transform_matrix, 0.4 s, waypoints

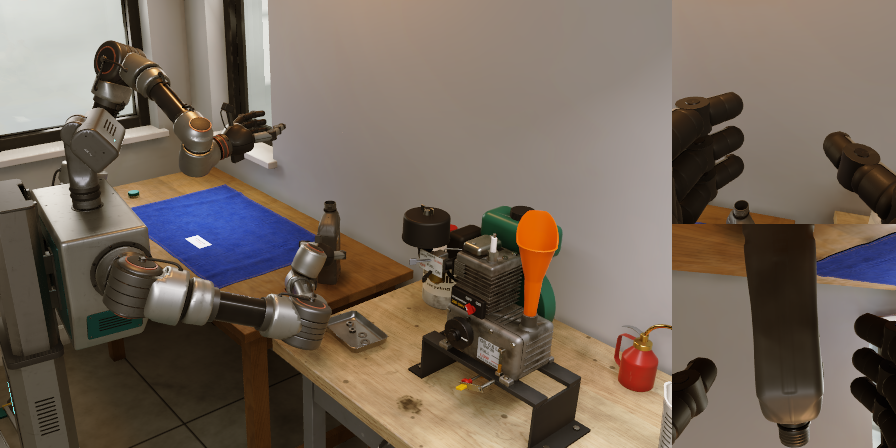R 717 114 133, 60 72 -34, -77 64 0, 88, tips 0 -53 145, 23 52 147, 0 52 147, -23 52 147. L 527 52 559, 95 27 13, 27 -96 1, 51, tips 0 35 145, 23 -34 146, 0 -34 146, -23 -34 146. Base. Camera -234 -1576 1060, 46 79 -40, 86 -51 0
right matrix: -0.219 -0.770 0.599 0.717 -0.266 0.638 0.723 0.114 -0.939 -0.001 -0.345 0.133; gripper: 0.088; thumb: 0.000 -0.053 0.145; index: 0.023 0.052 0.147; middle: 0.000 0.052 0.147; ring: -0.023 0.052 0.147
left matrix: -0.128 0.275 0.953 0.527 -0.027 -0.961 0.274 0.052 0.991 0.010 0.131 0.559; gripper: 0.051; thumb: 0.000 0.035 0.145; index: 0.023 -0.034 0.146; middle: 0.000 -0.034 0.146; ring: -0.023 -0.034 0.146
base: 0.000 0.000 0.000

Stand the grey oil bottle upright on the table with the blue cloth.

right matrix: -0.220 -0.772 0.596 0.701 -0.265 0.635 0.725 0.095 -0.939 0.001 -0.345 0.139; gripper: 0.089; thumb: 0.000 -0.055 0.145; index: 0.023 0.053 0.147; middle: 0.000 0.053 0.147
left matrix: -0.128 0.276 0.953 0.527 -0.027 -0.961 0.275 0.052 0.991 0.010 0.130 0.559
